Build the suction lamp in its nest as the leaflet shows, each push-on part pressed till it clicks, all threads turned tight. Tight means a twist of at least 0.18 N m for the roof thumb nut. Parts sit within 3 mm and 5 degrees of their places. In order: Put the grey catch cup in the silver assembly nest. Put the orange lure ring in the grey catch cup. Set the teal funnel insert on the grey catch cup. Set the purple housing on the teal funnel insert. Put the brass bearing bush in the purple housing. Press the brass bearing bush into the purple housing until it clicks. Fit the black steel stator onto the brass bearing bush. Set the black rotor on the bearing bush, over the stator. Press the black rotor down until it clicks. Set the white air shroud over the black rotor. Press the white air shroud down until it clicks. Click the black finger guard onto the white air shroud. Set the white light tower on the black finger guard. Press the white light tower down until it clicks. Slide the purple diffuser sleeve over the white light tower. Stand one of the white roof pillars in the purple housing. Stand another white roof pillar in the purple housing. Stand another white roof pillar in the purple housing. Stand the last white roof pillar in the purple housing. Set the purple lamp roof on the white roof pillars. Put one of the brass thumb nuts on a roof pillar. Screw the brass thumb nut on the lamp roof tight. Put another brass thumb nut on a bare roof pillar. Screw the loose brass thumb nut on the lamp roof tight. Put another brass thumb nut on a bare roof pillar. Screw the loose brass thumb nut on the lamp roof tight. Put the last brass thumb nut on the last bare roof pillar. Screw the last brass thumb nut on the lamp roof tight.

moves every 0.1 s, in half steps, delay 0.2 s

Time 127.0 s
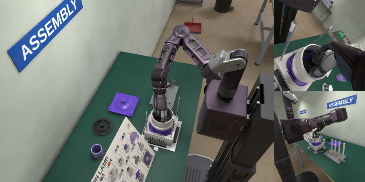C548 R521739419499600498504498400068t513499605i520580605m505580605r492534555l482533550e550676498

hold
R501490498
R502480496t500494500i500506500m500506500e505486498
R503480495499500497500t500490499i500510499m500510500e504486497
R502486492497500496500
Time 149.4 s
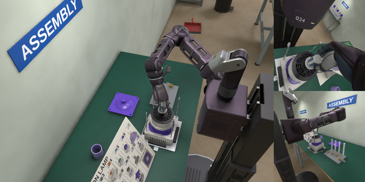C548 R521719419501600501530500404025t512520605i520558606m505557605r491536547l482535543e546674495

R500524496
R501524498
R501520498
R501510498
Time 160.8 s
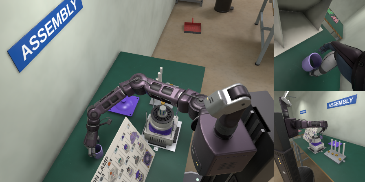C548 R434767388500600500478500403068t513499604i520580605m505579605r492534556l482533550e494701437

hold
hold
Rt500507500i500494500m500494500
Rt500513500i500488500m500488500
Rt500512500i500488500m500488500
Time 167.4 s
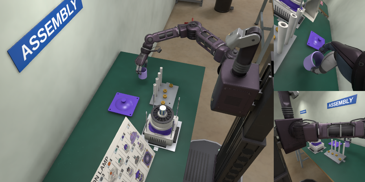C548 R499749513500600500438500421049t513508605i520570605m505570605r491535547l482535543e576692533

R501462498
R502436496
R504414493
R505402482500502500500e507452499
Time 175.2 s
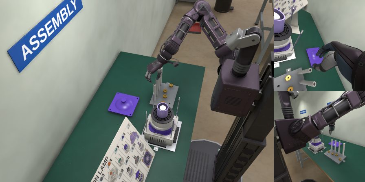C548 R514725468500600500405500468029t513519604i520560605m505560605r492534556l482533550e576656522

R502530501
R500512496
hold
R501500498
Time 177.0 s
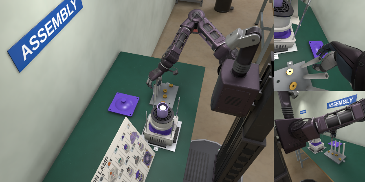C548 R515743473500600500404500471030t513518604i520561605m505561605r492534556l482533550e575672529

Rt500502500i500499500m500499500
Rt501506498i499497499m500498499r500500499l500500499
Rt501511496i499496498m500495498r500500497l500500498
Rt501513496i499493498m500493498
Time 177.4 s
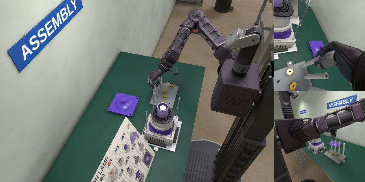C548 R515742473500600500404500470013t513527605i520552605m505553605r492534556l482533550e575672529

Rl501500498
Rr500500498l501501498
R501494498r500500498
R499484497i499494498r500500498l500500498
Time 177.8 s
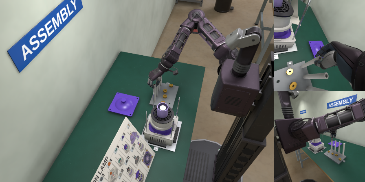C548 R515743473500600500404500470008t513530604i520551605m505551605r492534553l482533547e575672529

R499466497r500500498l500500498
R501452498e517482502
R502452496r500500498l500500498e518486505
R502460496e513484500
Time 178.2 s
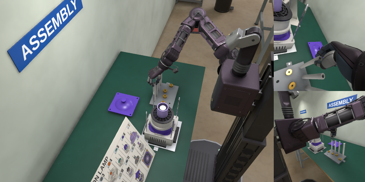C548 R515738473500600500404500471008t513530604i520551605m505551605r492534550l482534545e576669529

R501478498
Rr500501499l500501499
hold
hold
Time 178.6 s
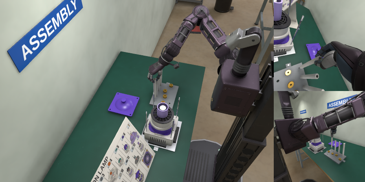C548 R515731473500600500404500471008t512530604i520551605m505551605r492534549l482534543e579666529

R499482497
R499462497m499494497r500501499
R502434496
R502410496
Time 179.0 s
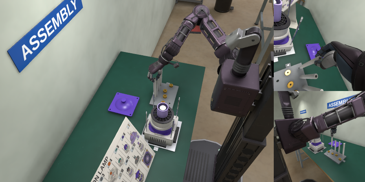C548 R515728473500600500404500471008t512530604i520551605m505551605r492535548l482535543e579666529

R502398496e528454489
R500394496e525456486
R497394487500498500500e516460481
R494396477500494500500e504462475
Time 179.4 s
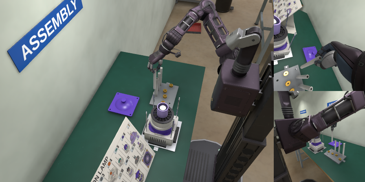C548 R515709473500600500404500471008t512530604i520551605m504551604r492536547l482535543e584658527

R490406457501490498500e488460467
R485418436500486500500
R479436418500482500500
R478454406500478500500
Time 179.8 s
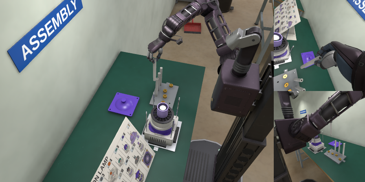C548 R514688466500600500406500465008t512530604i520551605m504550604r492536547l482535543e585649522

R476470401500478500500e446478439
R475478398500476500500e446482434
R475482395500476500500e444488434
R475484395499476502500e444494429
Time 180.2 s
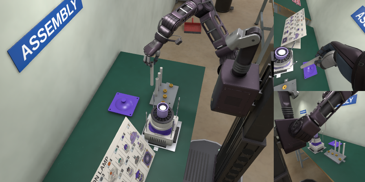C548 R509679447500600501413501451008t512530604i520551605m504550604r492536547l482535543e574643510

R475486398497476501500e447500428
R475486398498476499500e449506423
R478494406500478500500
R482504417499482502500
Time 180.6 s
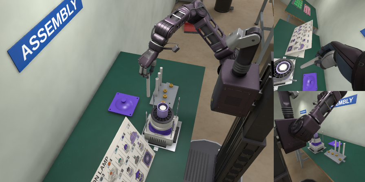C548 R503675424501600500423501436008t512530604i520551605m504550604r492536547l482535543e562641494

R490516445499488502500
R494524472499494502500
R498522490
R502516496
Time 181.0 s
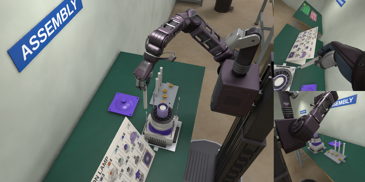C548 R499677409500600501432501427008t512530604i520551605m504550604r492536547l482535543e553644481

R503512499
R501508498
R501506498
R501506498
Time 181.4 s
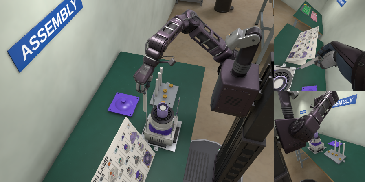C548 R499681409500600500432500427008t512530604i520551605m504550604r492536547l482535543e552645481

hold
hold
Ri498493498m501496499
hold
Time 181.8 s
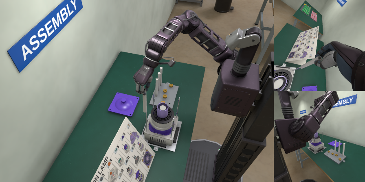C548 R499682409500600500432500427008t512530604i520551605m504550604r492536547l482535543e551646481

hold
hold
R503498499
hold
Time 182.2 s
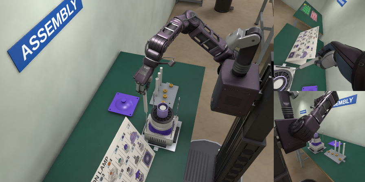C548 R499682409500600500432500427008t512530604i519551605m506551605r492536547l482535543e551646481

hold
hold
R504500496
R508502493
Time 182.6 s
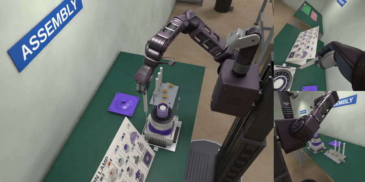C548 R499681409500600500432500427008t512530604i519551605m506551605r492536547l482535543e552646481

R507504495
R504506497
R501510498t502510497m499495498
R501510498
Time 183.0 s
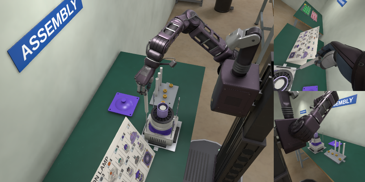C548 R500682408500600500432500427008t512530604i519551605m506551605r492536547l482535543e552645481

R502508496
R502508496
hold
hold
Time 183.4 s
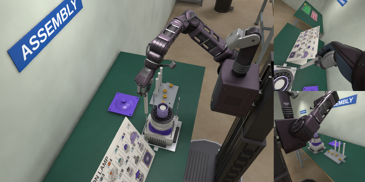C548 R500684408500600500432500427008t512530604i519550605m505550605r492536547l482535543e551646481

hold
R502512501e502498501
R502528501e500502504
R503550499e494510508
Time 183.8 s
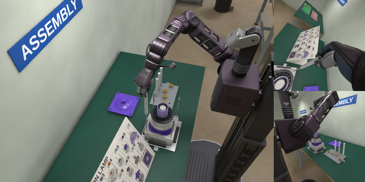C548 R500685408500600500432500427008t512530604i519550605m505550605r492536547l482535543e551646481

R502570501e490518511
R502578501e488520510
R504580502e488520505
R504582502e487518503
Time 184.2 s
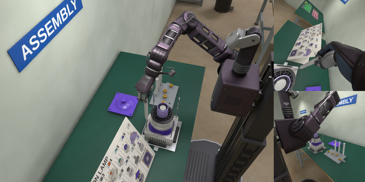C548 R500697409500600500432500427008t512530604i519550605m505550605r492536547l482535543e550648483

R502580501e486520497
R503576499e485520495
R504570500e488518494
R502552501e490514493
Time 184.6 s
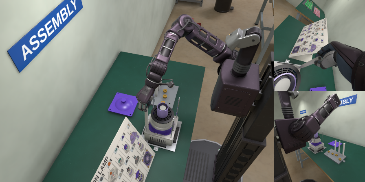C548 R500715409500600500432500427008t513530604i519550605m505550605r492536547l482535543e547653483

R502532501t501508497i500495498m500497498e494508495
R503522499t500503499i500498499m500499499e496506496
R501516498t500499500i500501500m500501500e496504496
R501508498t500497500i499503500m500503500
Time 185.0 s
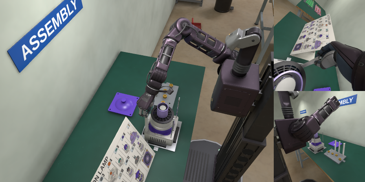C548 R501725409500600500432500427008t513530604i520550605m504550604r492536547l482535543e545656482

Rt500495500i499505500m500505500
Rt500488500i500511500m500512500r500500503l500500502
Rt500490500i500509500m500509500r500499503l500499502
Ri501505500m501505500r500500504l500498505
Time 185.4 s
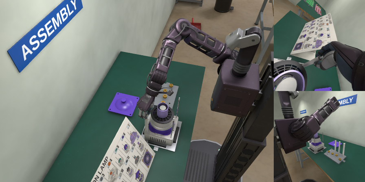C548 R501726409500600500432500427017t512525604i519555605m504555604r492536547l482535543e545656481

Rm501501501r500499504l500499503
R501498498
R501486498l501500501
R501468498t500501500r500499503l501500503
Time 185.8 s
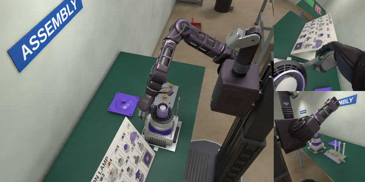C548 R501726409500600500432500427032t512517604i520562605m505562605r492535552l482533547e545656481

R502444501t501506500i500498500m500497499r500500502l500500502
R504430506t501500500i500501500m500499499l500500502
R511438537500506500500t500504500i500498500m500497500e532470534
R518460570500514500500t500498500i500499500m500500501
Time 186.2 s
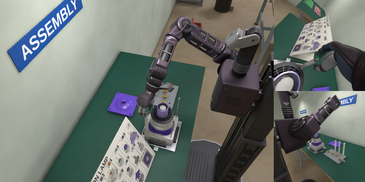C548 R501718410500600500432500427028t513520604i520561605m505561605r492534555l482533549e546654483

R524480590500518500500i500499500
R525494598500520500500m500501500
R525502598500520500500e555486568
R525506596501520498500e557490565
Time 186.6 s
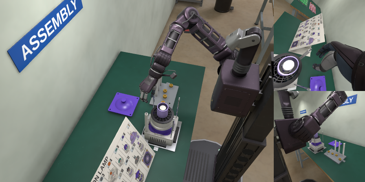C548 R505710425500600500425499434029t513519604i520560605m505560606r492534555l482533550e555649494

R525506596501520498500e558498563
R525506596503520499500
R525506598503520499500
R524506595501520498500
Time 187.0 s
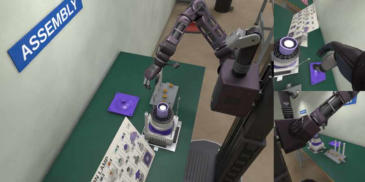C548 R510711447500600499415499447030t513518604i520560605m505561605r492534555l482533550e567647509

R524510595501520498500
R524516590502518501500e561542558
R522534585502518501500e554554557
R519552577501516498500e542566550
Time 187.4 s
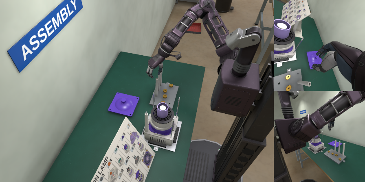C548 R515713468500600499408500460030t513518604i520560605m505561605r492534555l482533550e581652522

R512568556501512498500e525566539
R508576533502508501500e508568529
R504564513e500552518
R501542503
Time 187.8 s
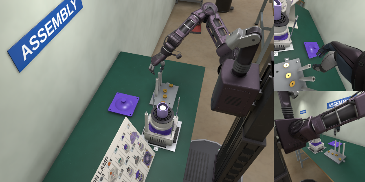C548 R519726483500600499405500470030t513518604i520560605m505561605r492534555l482533550e590665533

R501520498
hold
hold
hold
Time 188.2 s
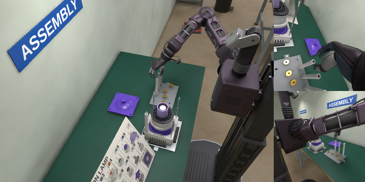C548 R520734484500600500404500470030t513518604i520560605m505561605r492534555l482533550e590672535

R499500497
R499502497
R499510497
R500520496
R499528497
R501532498
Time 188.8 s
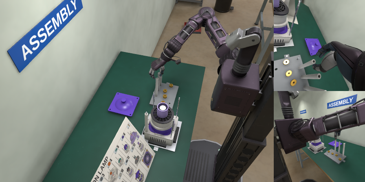C548 R519735484500600500404500470030t513518604i520560605m505561605r492534555l482533550e590673535

R501528498
R501522498
R501512498
hold
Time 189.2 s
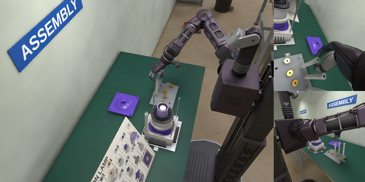C548 R519741484500600500405500470030t513518604i520560605m505561605r492534555l482533550e588676536

R502500496
Rt500505500i500495500m500494500
Rt500511500i500489500m500488500
Rt500511500i500489500m500488500
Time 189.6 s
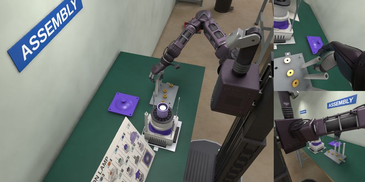C548 R519743484500600500404500470030t513518604i520560605m505561605r492534555l482533550e588677536

Rt500508500i500495500m500494500
Rt500499500i500498500
Rt500503498i499498499m500497498l500500499
Rt501508497i499496498m499494497r500500498l500500498
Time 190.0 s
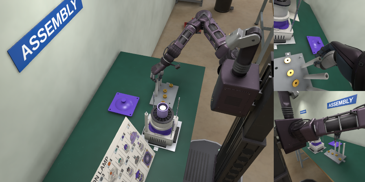C548 R520743484500600500404500470011t513527605i520550605m506550606r492534555l482533550e588677536

Rt501513496i499495498m499493497
R499500497t501510497i499497499m500495498r500500498l501500498
Rt500507498m500496498r499500498l501501498
R501498498r499500498
R501494498i500497499r500500498l500500498
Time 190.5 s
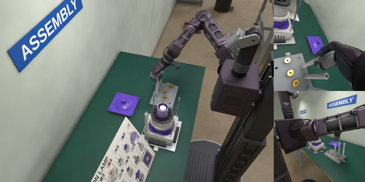C548 R519743484500600500404500470009t513528604i520549605m505549605r492534553l482533548e588677536

R501484498r500500498l500500498
R499466497
R499452497r500500498l500500498
R501452498e512470495
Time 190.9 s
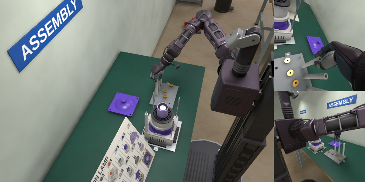C548 R519741484500600500405500470009t513528604i520549605m505550605r492534551l482534546e588677536

R501460498r500501498l500501498e511476496
R502478496
hold
hold
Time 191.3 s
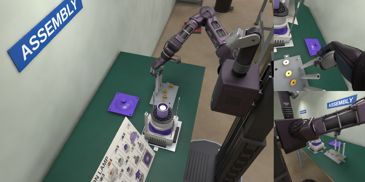C548 R519732484500600500404500470009t513528604i520549605m505550605r492534549l482534544e590671535

Rt499507498r500501499
R499496497
R499484497
R498468495
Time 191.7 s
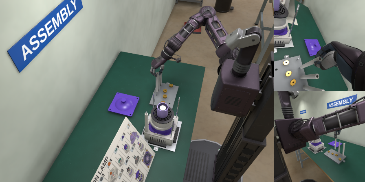C548 R520731484500600500404500470009t513528604i520549605m505550605r492535548l482535543e590671535

R498444481
R495424466
R492418449e481444470
R490422436t501508498i499497499m500494498
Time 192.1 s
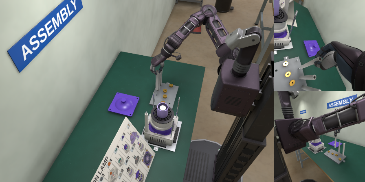C548 R519724483499600500404500470009t512528604i520549605m505550605r492536547l482535543e591668534

R488426431
R488428427t501509498i499496499
R486430426
R487432424t500509497e470448444
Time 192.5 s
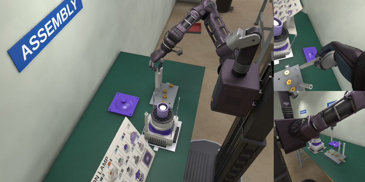C548 R517707471500600500405500470009t512528604i520549605m505550605r492536547l482535543e585656527

R487432424e473450442
R489432425e475456443
R489434429e476462441
R489438434e480466443
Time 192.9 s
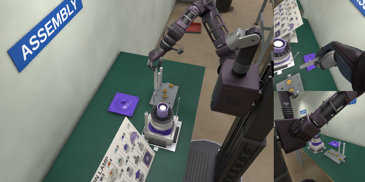C548 R514692455500600500404500470009t512528604i520548605m505550606r492536547l482535543e578645515

R490454448
R495472466500500500500
R497492483
R499506493
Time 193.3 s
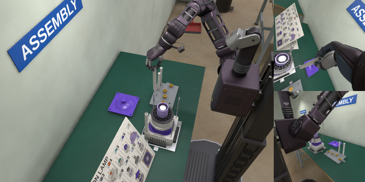C548 R511680441500600500404500470009t512528604i520548605m505550606r492536547l482535543e573638503

R501512498
R500510500
R501508498
hold
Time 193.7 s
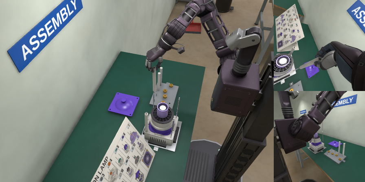C548 R511680440500600500404500470009t512528604i520548605m505550606r492536547l482535543e572637502

R499502497
hold
hold
hold
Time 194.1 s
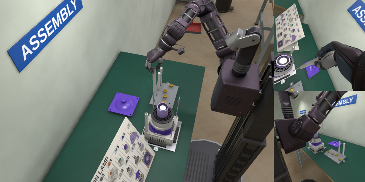C548 R511681440500600500404500470009t512528604i520548605m505550606r492536547l482535543e572638502

R499502497
R499504497
R498508499
R498508499
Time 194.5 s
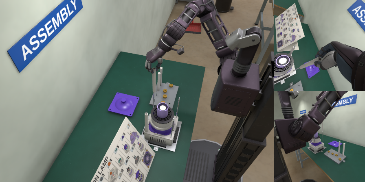C548 R510681440500600500404500470009t512528604i520548605m505550606r492536547l482535543e572638502

R499508497
R499508497t502509497i500497499m499493497
R502510496
R502508496
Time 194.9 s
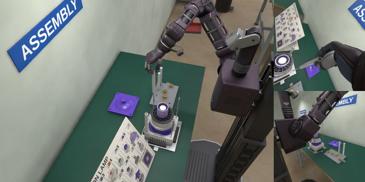C548 R510683440500600500404500470009t512528604i520548605m505550606r492536547l482535543e572638502

hold
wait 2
Rt500509498i499496499m500495498
Rt500509497
R499500497t500510497
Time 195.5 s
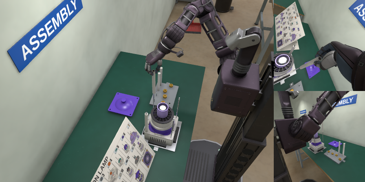C548 R510684440500600500404500471008t513528604i520549605m505548605r492536547l482535543e571639503

Ri499495498m500494497
R500500496
hold
hold
